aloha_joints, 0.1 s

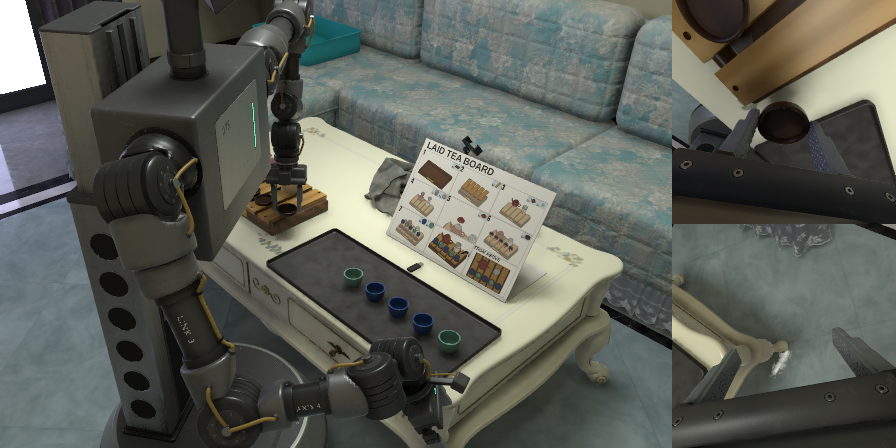R joints 19 15 -16 95 -61 -67 74, 559 -188 547, 47 14 -87, 13 -99 -9, 110. L joints 9 97 -101 120 4 -11 5, 62 510 545, 3 -20 -98, 99 14 0, 58. Torso joints 544. Base. Camera 522 -1007 1505, -17 82 -54, 98 21 0
[0.156, 1.700, -1.770, 2.087, 0.064, -0.190, 0.091, 0.53, 0.329, 0.268, -0.282, 1.660, -1.059, -1.175, 1.297, 1.00, 0.544, 0.000, 0.000, 0.000]

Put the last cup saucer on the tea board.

[0.104, 1.689, -1.849, 1.972, 0.191, -0.079, 0.064, 0.50, 0.329, 0.268, -0.282, 1.659, -1.058, -1.175, 1.297, 1.00, 0.544, 0.000, 0.000, 0.000]
